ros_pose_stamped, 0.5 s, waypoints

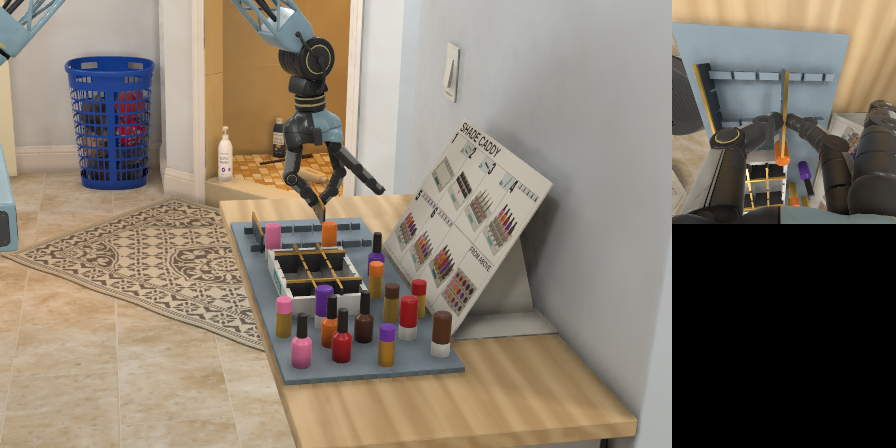R 757 135 103, 11 -2 -99, 98 -15 11, 0, tips 0 -12 175, 30 114 166, 0 10 177, -30 118 163. Camera 105 -1649 738, 34 88 -34, 94 -35 4
pose: {position: {x: 0.7569, y: 0.1350, z: 0.1034}, orientation: {x: 0.759, y: 0.649, z: 0.036, w: 0.041}}
gripper: {position: 0.0000}
thumb: {thumb_x: 0.0000, thumb_y: -0.0119, thumb_z: 0.1752}
index: {index_x: 0.0303, index_y: 0.1140, index_z: 0.1661}
middle: {middle_x: 0.0000, middle_y: 0.0099, middle_z: 0.1775}
ring: {ring_x: -0.0303, ring_y: 0.1179, ring_z: 0.1630}

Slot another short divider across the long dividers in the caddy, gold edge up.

pose: {position: {x: 0.7325, y: 0.0694, z: 0.1534}, orientation: {x: 0.896, y: 0.442, z: 0.016, w: 0.050}}
thumb: {thumb_x: 0.0000, thumb_y: -0.0021, thumb_z: 0.1708}
index: {index_x: 0.0303, index_y: 0.1083, index_z: 0.1700}
middle: {middle_x: 0.0000, middle_y: -0.0055, middle_z: 0.1704}
ring: {ring_x: -0.0303, ring_y: 0.1094, ring_z: 0.1688}
